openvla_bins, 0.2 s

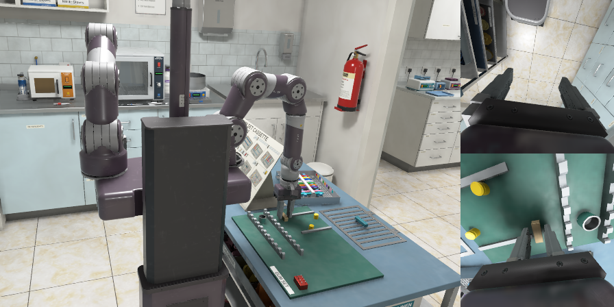R 210 234 1500, -7 93 36, -96 4 -28, 30. L -456 17 1467, -7 93 36, -93 7 -36, 94. Base. Camera 776, 7 -93 -36

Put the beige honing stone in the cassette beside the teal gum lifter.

128 128 128 128 128 128 0 128 128 128 128 128 128 255 128 128 128
